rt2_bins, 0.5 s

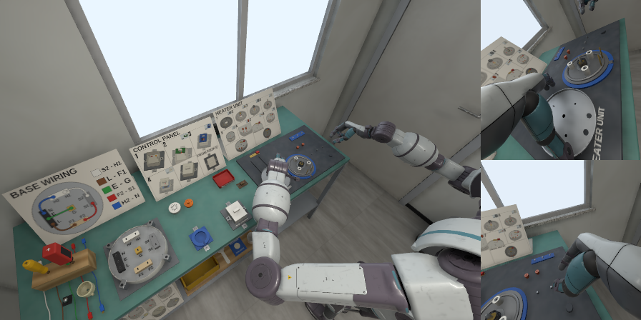R 645 -302 134, 35 54 -76, 84 -54 0, 13, tips 22 35 153, 23 81 155, 9 55 93. L 675 96 37, 5 0 -100, -65 76 -4, 119, tips 21 41 132, 30 -156 134, 6 -157 134. Base. Camera 242 690 1034, 49 -39 -78, -58 -81 3

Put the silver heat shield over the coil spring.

0 128 128 128 128 128 128 228 128 128 128 128 128 128 128 128 128 128 128 118 128 128 128 1 128 128 128 128 128 128 128 128 128 128 128 128
